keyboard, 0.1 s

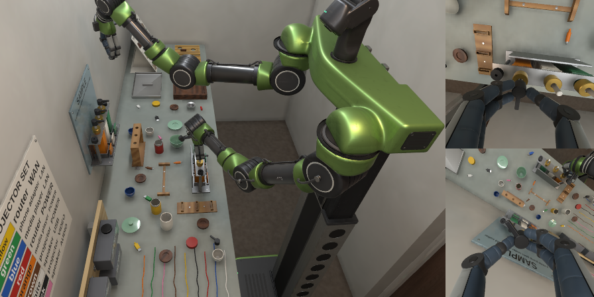R -399 645 1184, 0 100 0, 68 0 -73, 14, tips 0 -15 145, 12 16 146, -12 15 146. L -35 1085 1082, 11 99 -5, -12 6 99, 18, tips 0 19 145, 12 -16 146, -12 -16 146. Base. Camera 1288, 5 69 72, 100 -7 0

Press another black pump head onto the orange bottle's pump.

R> x14 L> r11 s5 q1 z7 thumb 0 3 0 index 0 -4 0 middle 0 -3 0
